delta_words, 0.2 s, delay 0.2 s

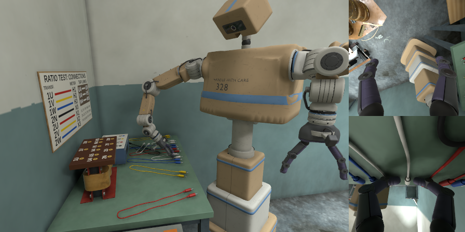R -14 529 1130, 64 76 4, -7 0 100, 25, tips 0 -21 130, 0 21 130. L 392 295 497, 0 100 0, -96 0 28, 126, tips 0 75 146, 0 -74 147. Base. Camera 531, -1 23 97, 100 3 0

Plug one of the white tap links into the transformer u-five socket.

R right 1 down 1 away 3 tipaway 0 close 10t500505500i500495500 L right 0 B500500500
